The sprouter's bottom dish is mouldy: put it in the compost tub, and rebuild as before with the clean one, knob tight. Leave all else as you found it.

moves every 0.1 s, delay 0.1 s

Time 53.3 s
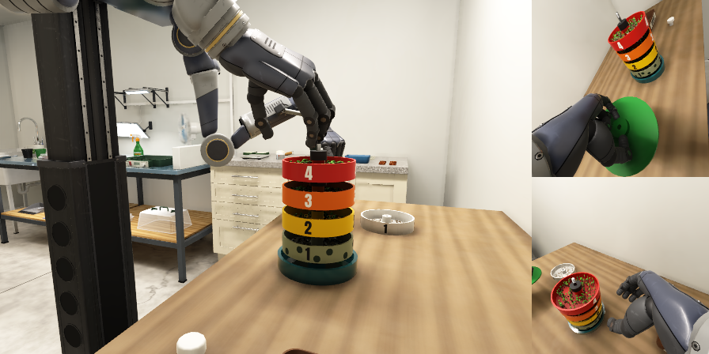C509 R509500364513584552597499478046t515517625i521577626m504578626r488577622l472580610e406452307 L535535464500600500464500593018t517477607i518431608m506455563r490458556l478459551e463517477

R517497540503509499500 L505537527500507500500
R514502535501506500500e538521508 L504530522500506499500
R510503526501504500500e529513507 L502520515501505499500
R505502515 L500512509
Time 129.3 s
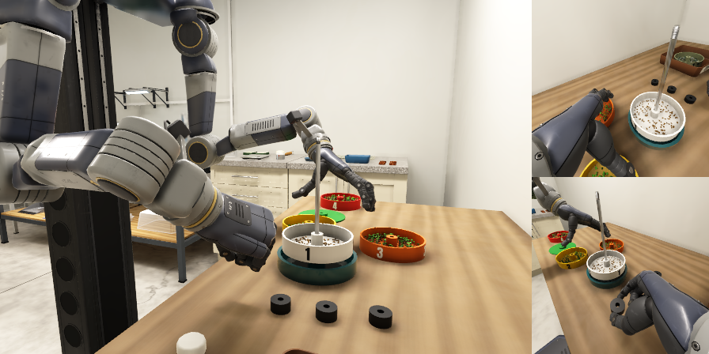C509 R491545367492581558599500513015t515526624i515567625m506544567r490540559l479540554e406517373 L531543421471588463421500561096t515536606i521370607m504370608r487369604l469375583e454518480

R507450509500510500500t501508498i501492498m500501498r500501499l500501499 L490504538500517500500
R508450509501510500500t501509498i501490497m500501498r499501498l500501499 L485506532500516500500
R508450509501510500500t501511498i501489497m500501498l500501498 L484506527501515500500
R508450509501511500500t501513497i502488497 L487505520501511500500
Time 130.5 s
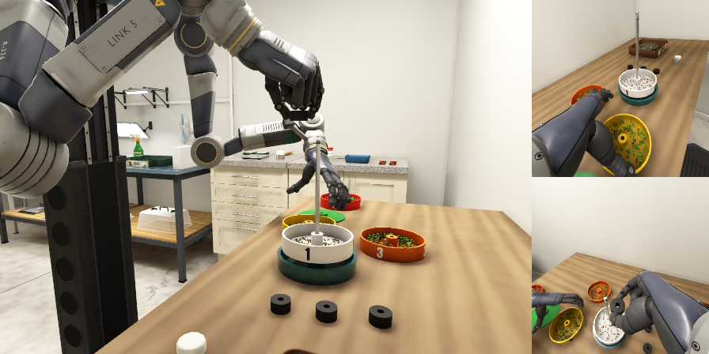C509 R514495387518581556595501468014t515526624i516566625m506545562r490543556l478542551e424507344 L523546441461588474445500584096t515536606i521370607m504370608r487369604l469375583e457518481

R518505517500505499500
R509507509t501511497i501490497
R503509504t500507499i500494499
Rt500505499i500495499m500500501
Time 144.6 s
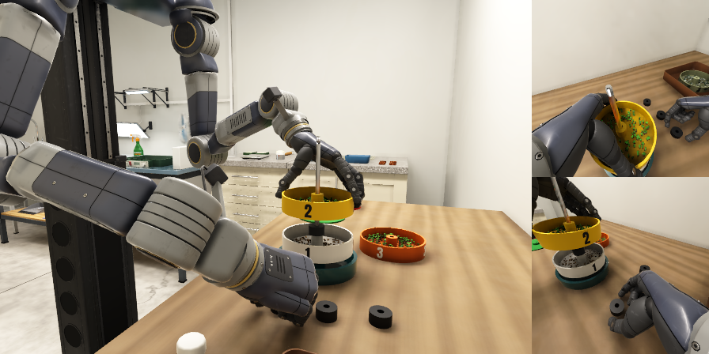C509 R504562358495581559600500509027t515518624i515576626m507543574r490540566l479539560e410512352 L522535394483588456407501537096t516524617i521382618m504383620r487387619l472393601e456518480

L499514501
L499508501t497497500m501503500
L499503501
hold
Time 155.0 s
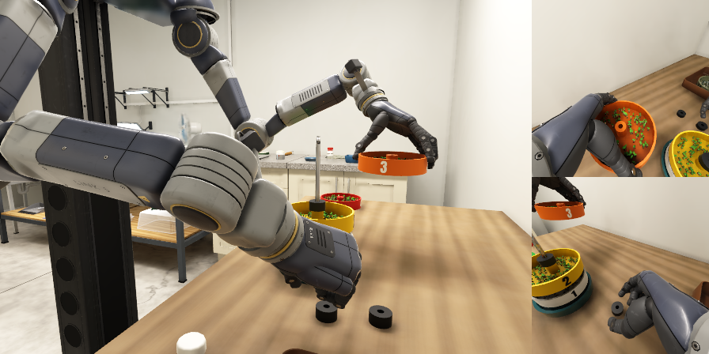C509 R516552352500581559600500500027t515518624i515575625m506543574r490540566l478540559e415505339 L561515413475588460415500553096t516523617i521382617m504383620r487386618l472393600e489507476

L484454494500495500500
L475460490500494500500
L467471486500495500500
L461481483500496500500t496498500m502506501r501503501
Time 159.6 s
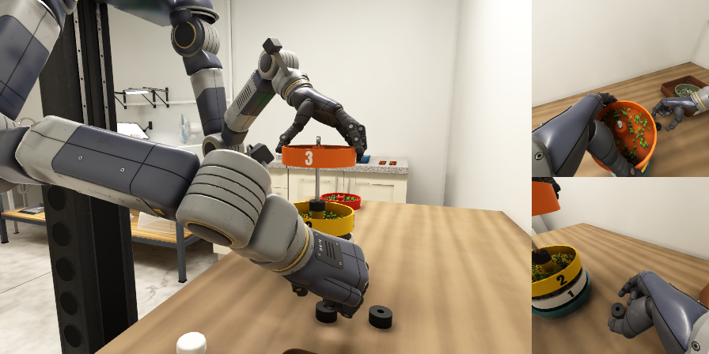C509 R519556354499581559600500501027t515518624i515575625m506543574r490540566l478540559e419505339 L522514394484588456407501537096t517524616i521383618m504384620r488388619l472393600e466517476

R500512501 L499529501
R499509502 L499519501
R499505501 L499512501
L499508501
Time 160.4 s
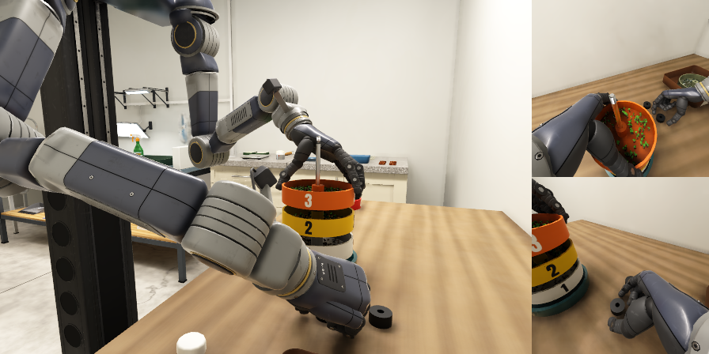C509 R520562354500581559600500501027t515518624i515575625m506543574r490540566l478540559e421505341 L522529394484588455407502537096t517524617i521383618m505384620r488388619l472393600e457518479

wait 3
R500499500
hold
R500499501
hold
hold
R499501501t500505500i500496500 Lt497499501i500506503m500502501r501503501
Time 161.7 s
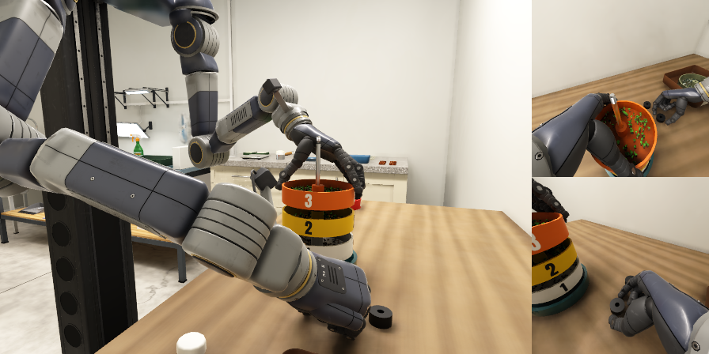C509 R520563354499581559600500501021t515522624i515572625m506543574r490540566l478540559e421505341 L522529394484588455407502537096t517524616i522381617m505382620r488386619l472392600e457518479

Rt500503500i500496500 Lt497507495i499492493m500493494r500490492l500493494
Rt500504500i500496500 L500498501t497511489i499489490m500489491r500487489l498485485
Ri500496500 L500495503t497509489i499492492
Rt500499500i499500500 L501489507t500505494i500496496r500492493
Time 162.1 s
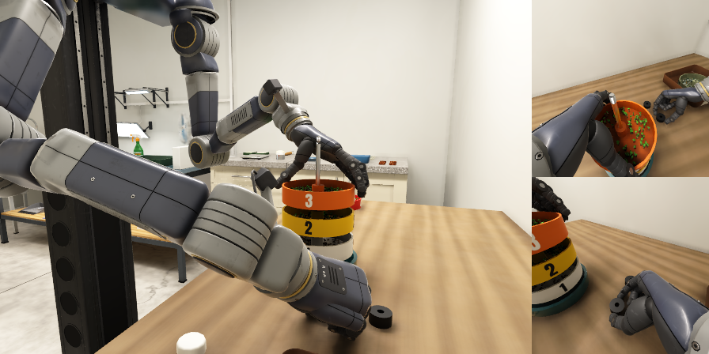C509 R520563354499581559600500501016t515525624i515568625m506543574r490540566l478540559e421505341 L522529394484588456407501537096t515532611i521374611m505375613r488377611l471384593e457518479

R499499501t500504499i500495499m500500499 L504483513500501500500t501501499
R499494501t500510497i501490497m500500497r500500497l501500498 L508483523500505500500
R500488501t501514496i502486496 L513485532500509500500t500500501
R500477501m500500497r500500497l501500497e495496493 L517490540500512500500
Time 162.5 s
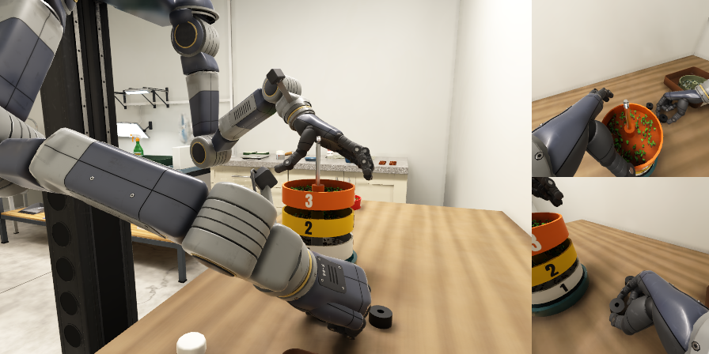C509 R520562354500581559600500500015t515526624i515567625m506543573r490540565l478539559e421505341 L524524400482588456408502540096t515537605i521370607m505370608r488369605l469375584e458518479

R499466502500501500500t501514497i502487497m500500497r500500497e492494491 L519494546500514500500
R499457505500503500500m500500497r500500497l501500498e490495491 L518497548500514500500i500501500
R499452508500504500500m500500497r500500497l500500498e491495492 L517500548500511500500
R499450511500505500500m500500497r500500497l500500498e493494492 L516505548
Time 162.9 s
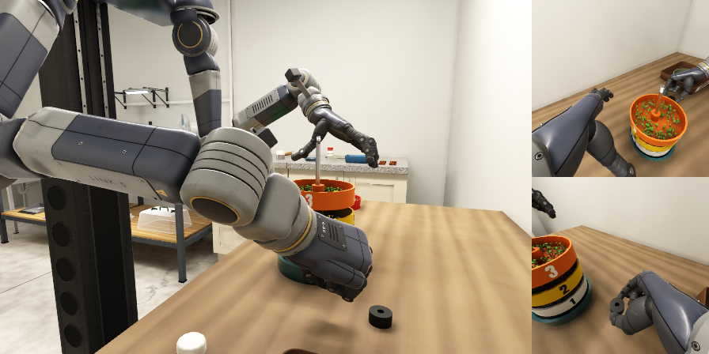C509 R520548354501581559600500498013t515527624i515566625m506544569r490540561l479540556e417504337 L532521419474588460418502557096t515537606i521370607m505370608r488369605l469375583e463517480

R499450512500505500500e496493491 L515508548
R499450511500506500500m500500497r500501497l500501498e499492490 L513511548501499500500
R500450511501506500500e502491489 L513513548501497501500
R500449511501506500500e506488487 L513513548501496501500
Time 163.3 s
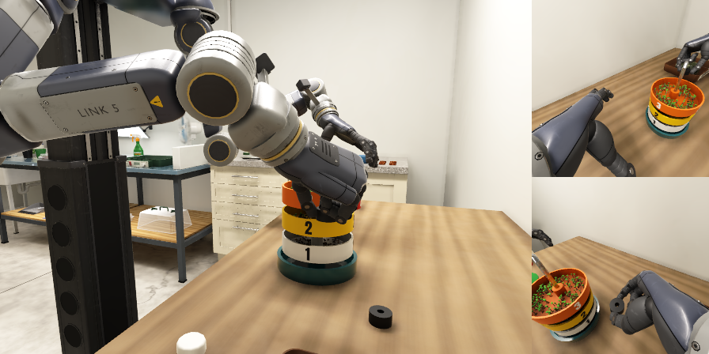C509 R520526359506581558599500490013t515527624i516566625m506544566r490540559l479540554e414501334 L538524441473588461420502560096t515537606i521371607m505370608r488369605l469375583e466517482

R499450513500506500500m500501498r500501499l500501498e509487486 L513513547500496500500
R500453517500507500500e512486487 L512513547500496500500
R500457524501507500500 L512513548501495500500
R500468533501507500500r499501499 L513512548501495500500
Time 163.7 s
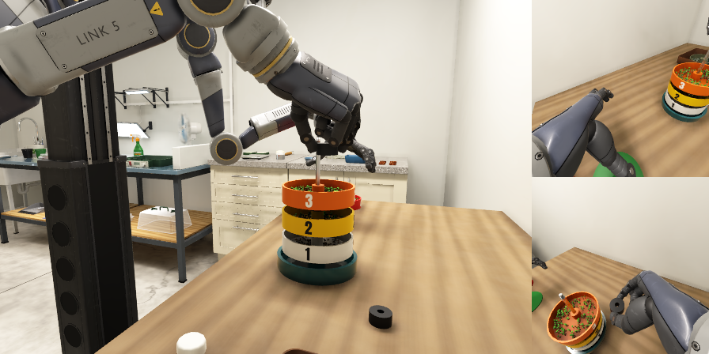C509 R521504365512581557598500480014t515527624i515566625m506544563r490541557l478541551e418495328 L544530461474588460417501555096t515537606i521371607m505370608r488369605l469375583e468516485

R501481541500508500500 L512513547501496500500
R502493544500508500500 L512513547501496500500
R502500544501507500500e522503509 L513513547501496500500
R501503536501505500500 L513514546501496500500
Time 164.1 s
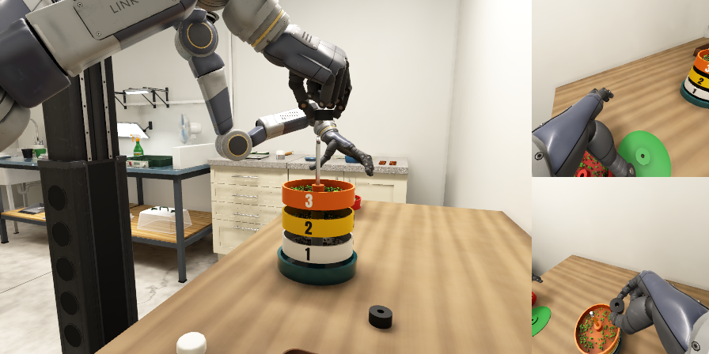C509 R522495381519581555595500469014t515527624i515566625m506545563r490542556l478541551e427494329 L550536483477588459413500550096t515537606i521371607m505370608r488369605l469375583e474514490

R500504526500503500500 L511515544501497500500
R499507515500502500500 L509515538e513490520
R498509506 L508514530500499499500e511490519
R498506501 L505511521
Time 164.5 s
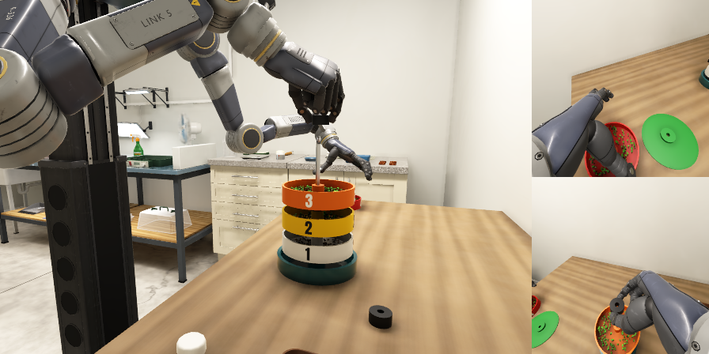C509 R522497393522581554593500463014t515527624i515566625m506545563r490542556l478541551e433496332 L556543502478588458411500546096t515537606i521371607m505370608r488369605l469375583e481509498

L502506512
L500502505501500500500
hold
hold
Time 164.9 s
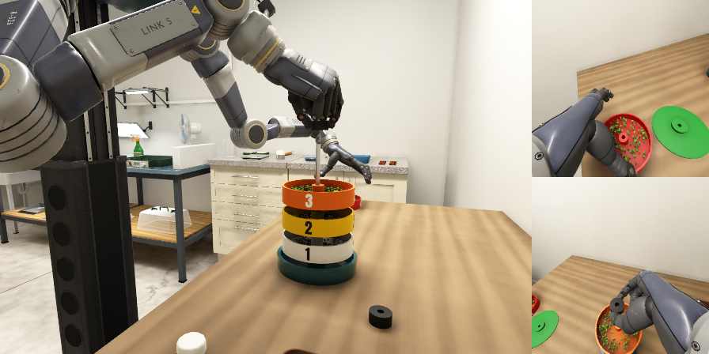C509 R522499394522581554593500463014t515527624i515566625m506545563r490542556l478541551e432497333 L557546509479588458411500545096t515537606i521371607m505370608r488369605l469375583e484507502

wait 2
R498499499 L499499499
L499499498
R498500499
R498500499
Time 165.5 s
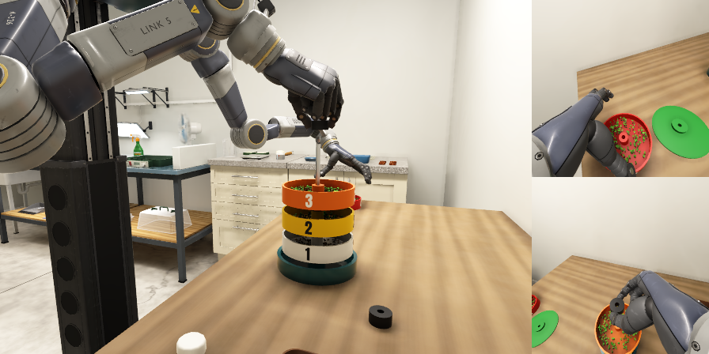C509 R522499394522581554593500463014t515527624i515566625m506545563r490542556l478541551e432497333 L557546508479588458411500545096t515537606i521371607m505370608r488369605l469375583e484507502

hold
hold
R498502500
R498504500
R498506500
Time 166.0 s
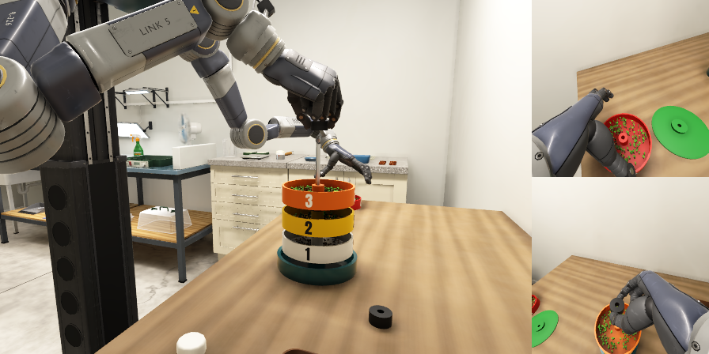C509 R522499394522581555593500463014t515527624i515566625m506545563r490542556l478541551e431497333 L557546508479588458411500545096t515537606i521371607m505370608r488369605l469375583e483507502

R498507500
R498506500
R498504500
R498502499
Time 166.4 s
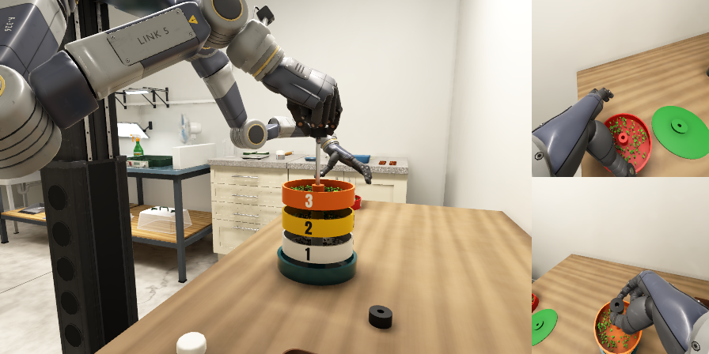C509 R522502394522581554593500463014t515527624i515566625m506545563r490542556l478541551e429499335 L557546508479588458411500545096t515537606i521371607m505370608r488369605l469375583e484507502

R499501499
hold
hold
R498502500
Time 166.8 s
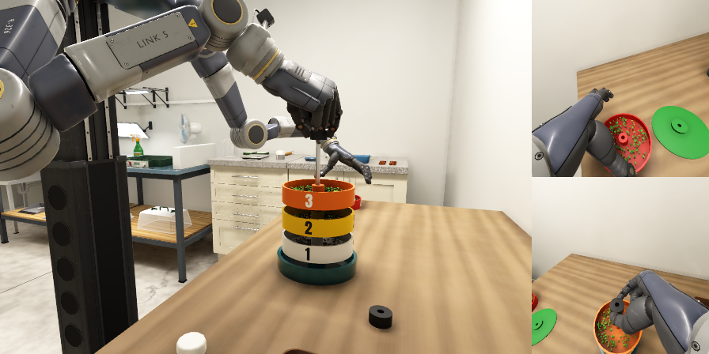C509 R522503394522581555593500463014t515527624i515566625m506545563r490542556l478541551e429499335 L557546508479588458411500545096t515537606i521371607m505370608r488369605l469375583e484507502

R498505500
R498506500
R499506499
R499504499
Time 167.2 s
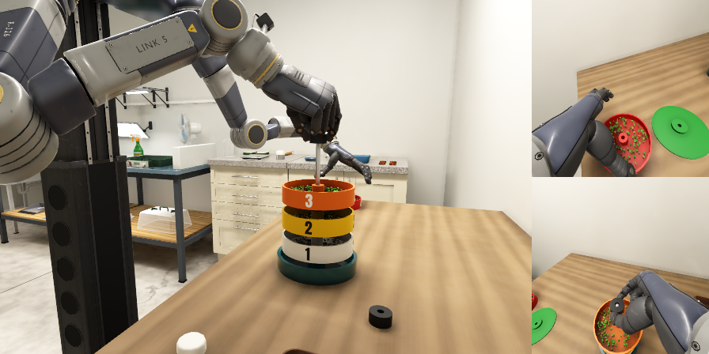C509 R522505394522581555593500463014t515527624i515566625m506545563r490542556l478541551e428500336 L557546508479588458411500545096t515537606i521371607m505370608r488369605l469375583e484507502

hold
hold
hold
R498503500 L498504499
R498508500e496502501 L498510499
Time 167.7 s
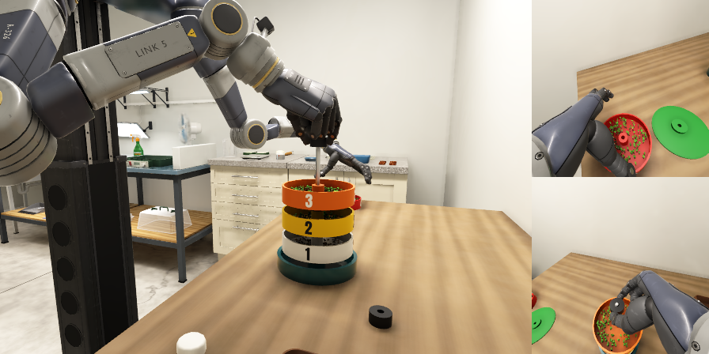C509 R522506394522581555593500463014t515527624i515566625m506545563r490542556l478541551e427501336 L557546508479588458411500545096t515537606i521371607m505370608r488369605l469375583e484507502

R499516500e492505504 L499515499
R499523499e488508508 L499519499
R498526500e486509510 L499520500
R498525500e487508509 L499519500
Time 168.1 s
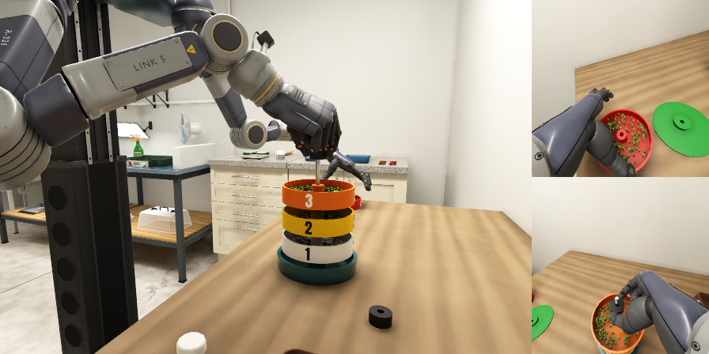C509 R522513394522581555593500463014t515527624i515566625m506545563r490542556l478541551e423503338 L557553508478588458411500545096t515537606i521371607m505370608r488369605l469375583e483507502

R499519499 L499515500
R499513499 L498511499
R498509500
R498506499
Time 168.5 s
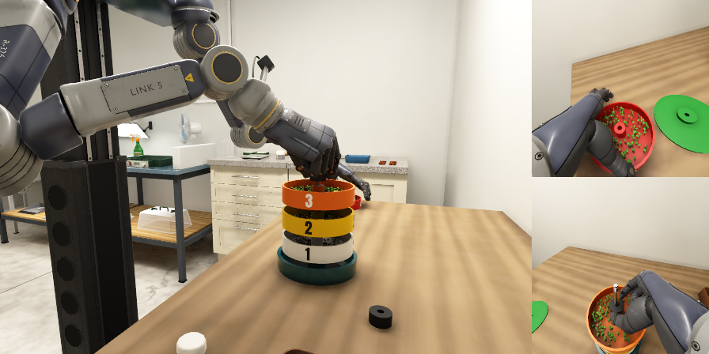C509 R522522394522581555593500463014t515527624i515566625m506545563r490542556l478541551e419506342 L557560508479588458411500545096t515537606i521371607m505370608r488369605l469375583e484507502

R499503499 L499499500
hold
hold
hold
Rt500506498i501493498 L499501499t500493506i500508507m499509507r500509507l502506507
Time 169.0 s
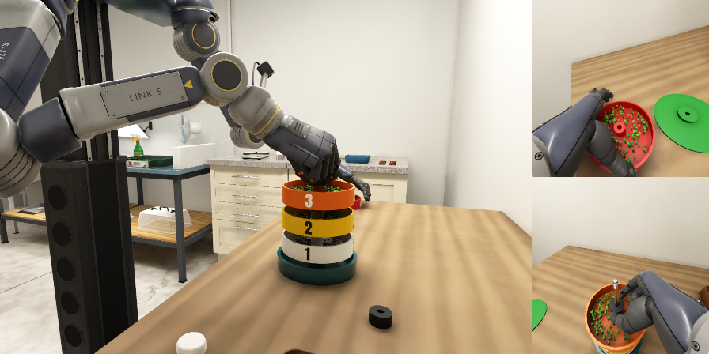C509 R522523394522581555593500463014t516527624i516566625m506545563r490542556l478541551e418507342 L557561508479588458411500545096t515537606i521371607m505370608r488369605l469375583e484507502

Rt499500500i500500501 L499502499t500488510i500512510m499512510r500512510l502509510
Rt500499500i500502500 Lm500512510r500512510
Rt500498500i500503500 Li500511508m500512508r500512508l501509508
Rt500496500i500504499 Lt500504497i499500500m500508505r500510506l501507506
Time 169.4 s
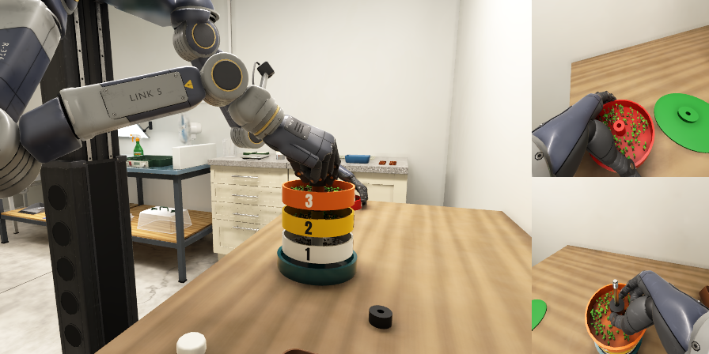C509 R522524394522581554593500463016t516526624i515568626m506545563r490542556l478541551e418507342 L557561508479588458411500545096t515528614i521380615m504380618r488381615l471384593e484507502

R498499499t500493500i500507500m500499503r500499502l500499501 Lt500501498i499501500m500500499r500503501l500503503
R497495496m500500506r501497503l501497503 L498501500t500496501i499501499m500499497
R495491493m500500506r500499506l501498505 Lt500489506i500504502r500496498
R493486486m500500506r500499504 Lt499497502i500501501r500499500
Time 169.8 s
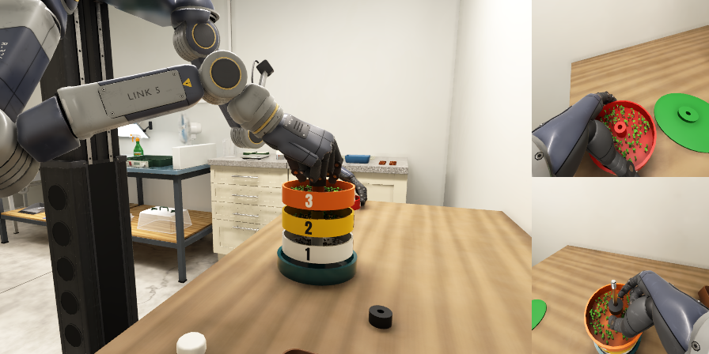C509 R521522393522581555593500463025t516519624i515575625m506544567r490540558l478539553e417506342 L557561508479588458411500545096t516530612i521381616m504382618r488386617l471388597e484507502

R491483478500498500500m500500505r500500503 Li500503501m500502501l500501501
R488485470500494500500m500499504r500500502l500501503e487483475 Lt499499500i500508504m500507504l500504503
R485490462500490500500t499499500m500500503r500500502 Lt500498501i500509504r500502501
R487497457500488500500r500500502l500500503 L499498499t500496502
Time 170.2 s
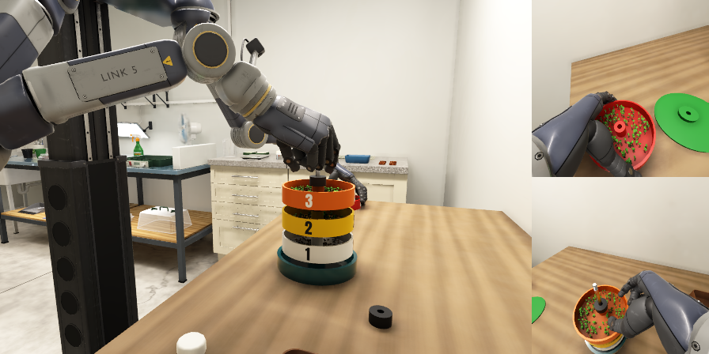C509 R517516382518581556595500469026t516519624i515575626m506544573r490540563l479540557e414502335 L557561508479588458411500545096t516526615i521382616m504383619r488385617l471390598e484507502

R494504457501487500500r500500502 L498496499i499508504r500502501
R507517464501490500500r500500502 L499491500t499496502i499509504m500506502r500502501
R518530472500493500500r500500502 L499484500
R524537478500495500500 L499473497
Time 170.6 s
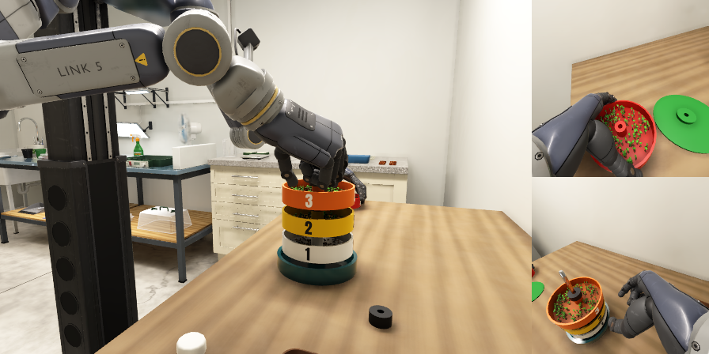C509 R517521364509581558599500485027t515518624i515575626m506544574r490540565l478539559e409494327 L557559508479588458411500545096t517524616i521382617m504383620r488386618l471392600e484507502

R526538480500496499500 L497464491t497498500i499510504r500503501
R526538480499496499500e530500503 L492461479
R524538481499497500500e532499504 L487463466
R518536483500498500500e528501508 L486466460
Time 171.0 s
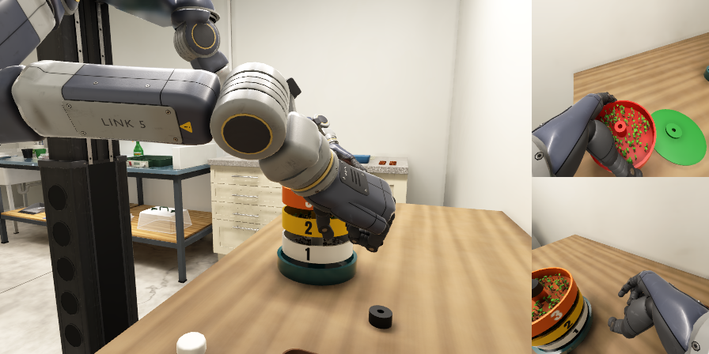C509 R529538355505581559600500492027t515518624i515575626m506544574r490540566l478539559e421495328 L555544501479588458411500545096t516523616i521382617m503383620r487386618l471392600e481509498

R510532485 L486467459
R504523490499499499500 L485467459
R500514495 L485467459
L486467459
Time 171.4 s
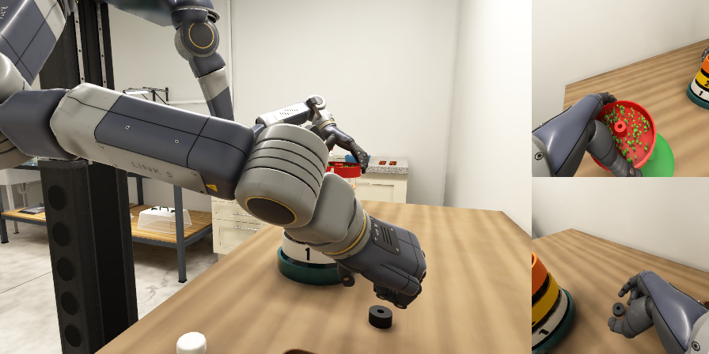C509 R534551350504581559600500494027t515518624i515575626m506544574r490540566l478539559e430496331 L549529483479589459411500545096t516523616i521382617m503383620r487386618l471392600e474514491

R498501500 L486467459t497499501i499511505m502507502r501504501
L486467459
L487467460
L486468460
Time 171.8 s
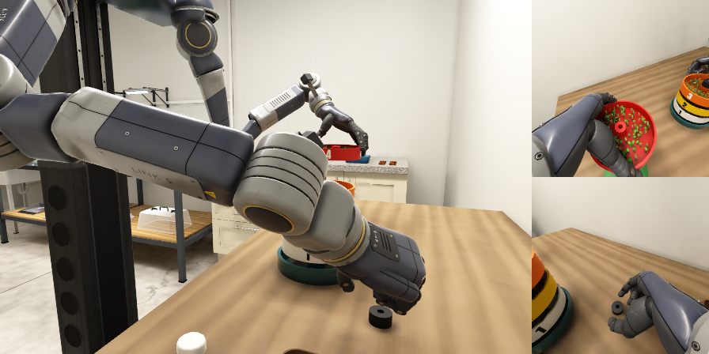C509 R534552349504581559600500494027t515518624i515575626m506544574r490540566l478539559e430496332 L544515464479589459411500545096t516524617i521383617m504384620r488387618l471392600e471515486

L486468459
L486469458
L485471458
L485475457500499500500
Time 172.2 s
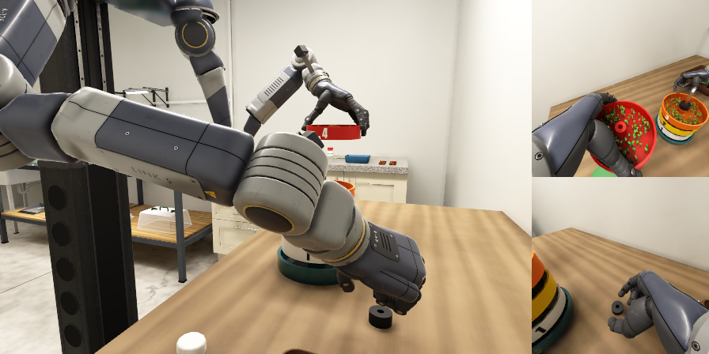C509 R534552349504581559600500494027t515518624i515575626m506544574r490540566l478539559e430496332 L538501445479588459411500545096t516524617i521383618m504384620r488387618l471392600e475514484

L485480455499498500500
L484485454499498500500
L484490455499498500500
L484495455500498500500
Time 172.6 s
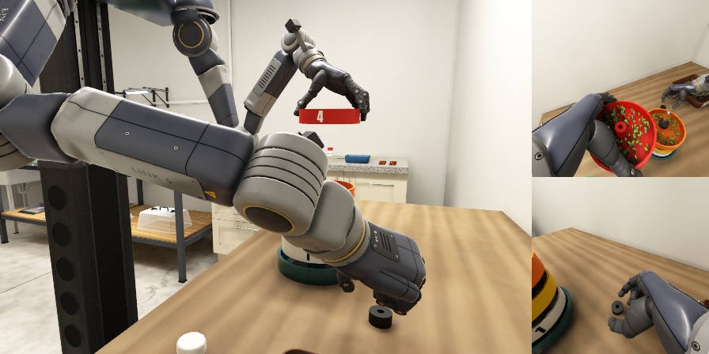C509 R534552349504581559600500494027t515518624i515575626m506544574r490540566l478539559e430496332 L532494425480588458410500543096t516524617i521383618m504384620r488387618l471392600e479513479

L484499454500498500500
L484501454499497500500t499498500i499511504r500504502e505497489
L485501457499497500500
L487502465500498500500
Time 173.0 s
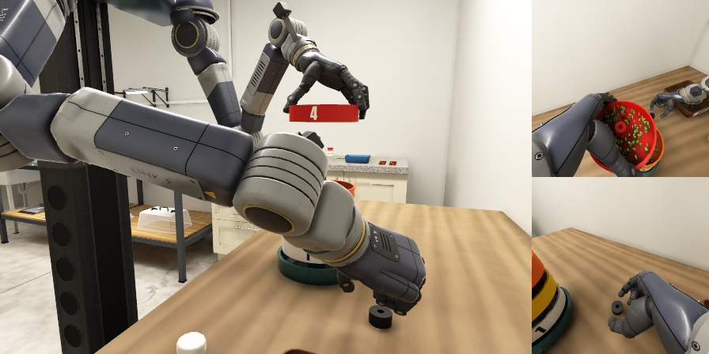C509 R534552349504581559600500494027t515518624i515575626m506544574r490540566l478539559e430496332 L525493404481588457408500539096t516524616i521383618m504384620r488387618l471392600e481512474

L490503473500498500500
L494506485r501505502
L497508495
L498506501
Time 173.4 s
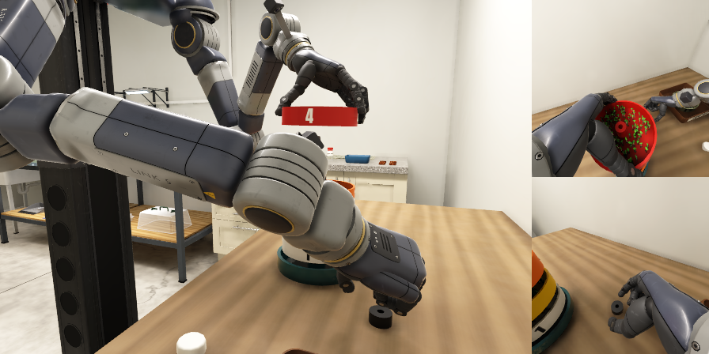C509 R533552349504581559600500494027t515518624i515575626m506544574r490540566l478539559e430496332 L522496393482589457407499537096t517525616i521383618m504384620r488388619l471392600e482511469

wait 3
Lt496498501
hold
L500499502
R500499502 L500499503
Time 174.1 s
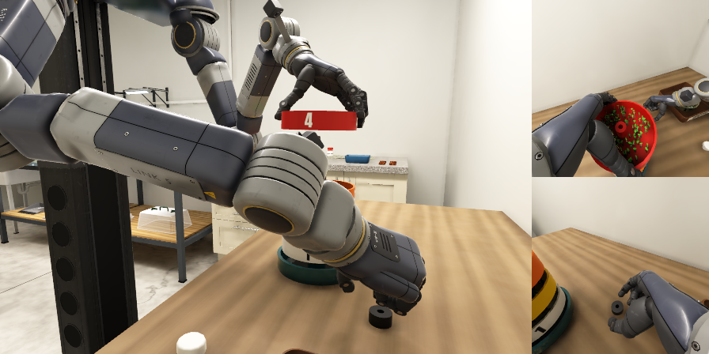C509 R534552349504581559600500494027t515518624i515575626m506544574r490540566l478539559e430496332 L522497394482588457407500537096t516525616i521383618m504384620r488388619l471392600e481511470

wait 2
L499499501
hold
L499500501
L499503502499500499500
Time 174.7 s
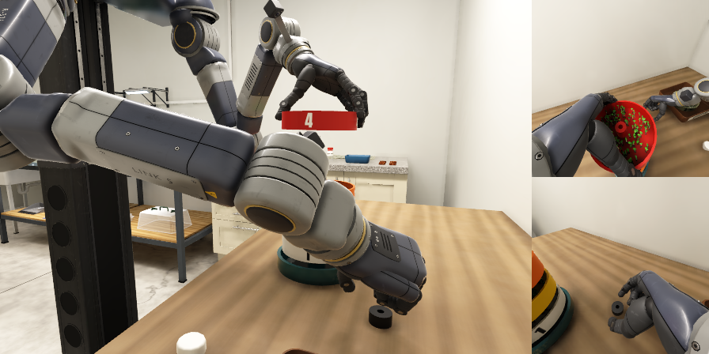C509 R534552349504581559600500494027t515518624i515575626m506544574r490540566l478539559e430496332 L522497394482588457407500537096t516525617i521383618m504384620r488388619l471392600e481512470

L499505503499500498500
L499506502
L499506502
L499506501
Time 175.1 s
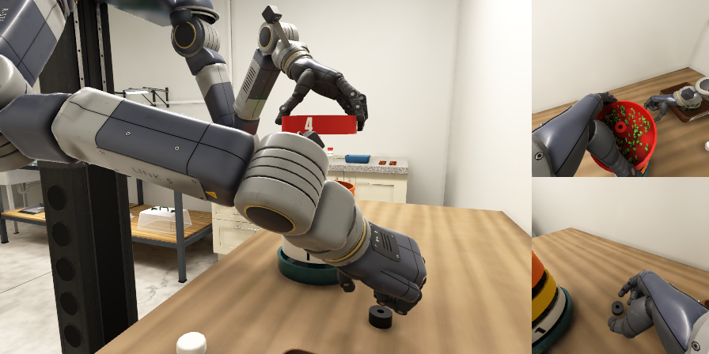C509 R534552349504581559600500494027t515518624i515575626m506544574r490540566l478539559e430496332 L522499394484588456407502537096t516525617i521383618m504384620r488388619l471392600e478513472

L499504501
hold
hold
hold
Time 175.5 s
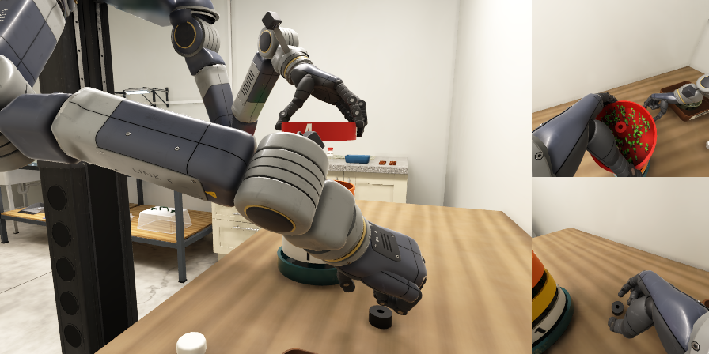C509 R534552349504581559600500494027t515518624i515575626m506544574r490540566l478539559e430496332 L522501394484588456407501537096t516525617i521383618m504384620r488388619l471392600e476514472

L499501501
L500504501
L500507501
L499507502
hold
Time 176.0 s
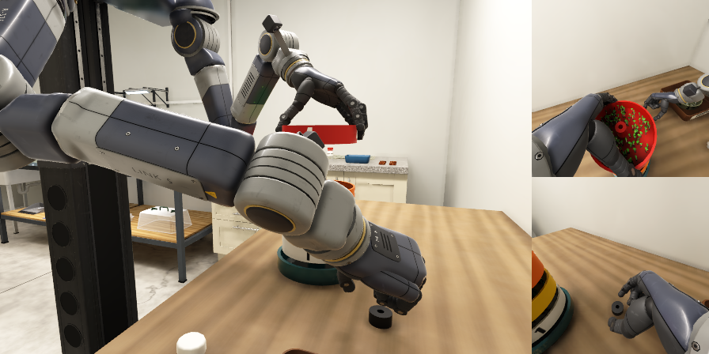C509 R534552349504581559600500494027t515518624i515575626m506544574r490540566l478539559e430496332 L522503394484588456407501537096t516525617i521383618m504384620r488388619l471392600e475514473

L499502501
hold
hold
R502502502 L499504501
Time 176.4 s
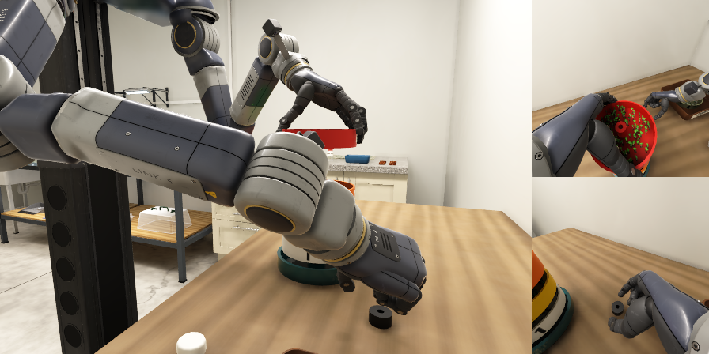C509 R534552349504581559600500494027t515518624i515575626m506544574r490540566l478539559e430496332 L522504394484588456407501537096t516525617i521383618m504384620r488388619l471392600e474514473

R505505503 L499510501
R507509503 L499518502
R508513503 L499524502
R505514503 L499522501
